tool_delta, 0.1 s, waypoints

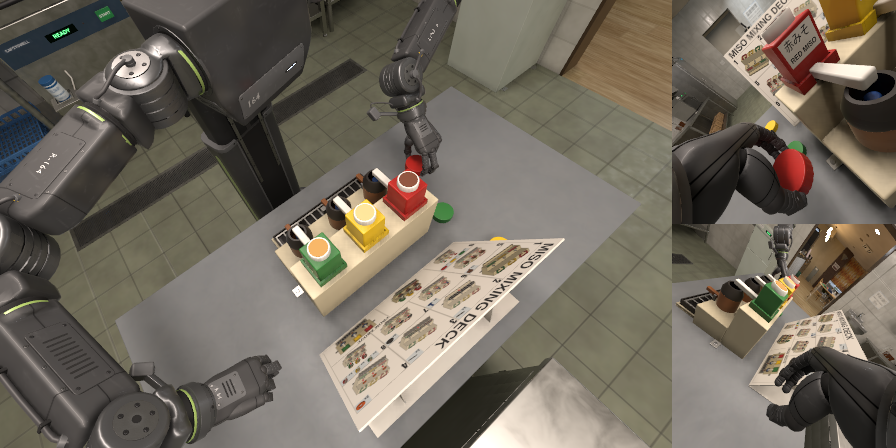R -182 549 22, 0 100 0, 84 0 55, 22, tips 13 22 104, 20 57 105, 6 56 105, -9 34 55, -18 33 50. L 135 628 496, 0 100 -1, -56 1 83, 46, tips 13 -10 105, 20 -69 105, 5 -68 105, -8 -34 52, -17 -33 48. Base. Camera 750, -9 88 47, 99 10 0

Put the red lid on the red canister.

R499500501500500499501t500500500i500501500m500500500r500500500l499500500 L524483416499500469485t502476495i499515498m501513497r499500498l500500498 B500499501
